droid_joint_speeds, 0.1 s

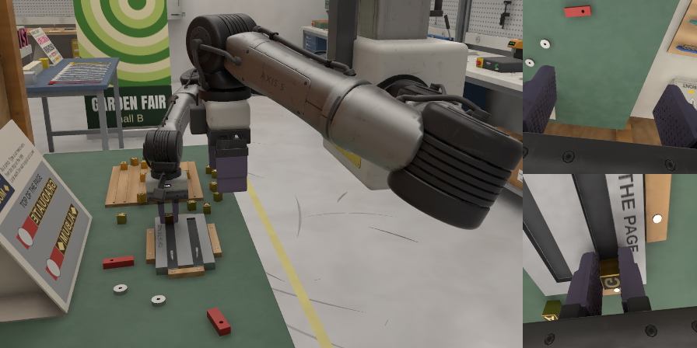R joints 81 38 -101 111 78 -78 165, 463 -143 38, 0 0 -100, 100 0 0, 19. L joints 107 70 -82 125 108 -105 57, 380 330 310, 0 0 -100, 0 100 0, 94. Torso joints 331. Base. Camera 464 1016 551, -18 -92 -34, -98 19 0

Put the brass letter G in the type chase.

[-0.01, 0.01, 0.01, -0.02, 0.04, 0.02, -0.03, 0.65, 0.00, 0.00, 0.00, 0.00, 0.00, 0.00, 0.00, 0.00, 0.000, 0.000, 0.000, 0.00]
